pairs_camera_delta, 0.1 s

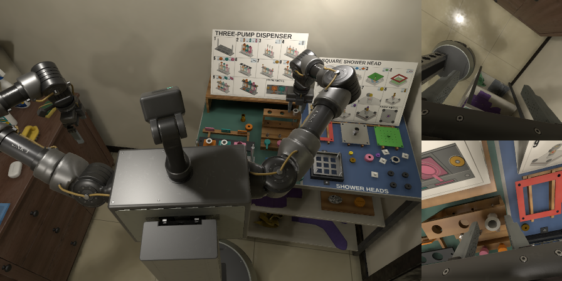R 389 -140 1405, 5 59 81, 99 10 -13, 45. L -493 -47 1170, 5 59 81, -17 -79 59, 110. Base. Camera 2057, -6 -59 -81

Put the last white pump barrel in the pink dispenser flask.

R: position x=+0 y=+0 z=+0 grip=-23 | L: position x=+0 y=+0 z=+0 | base forward=+0 left=+0 turn_left=+0.0
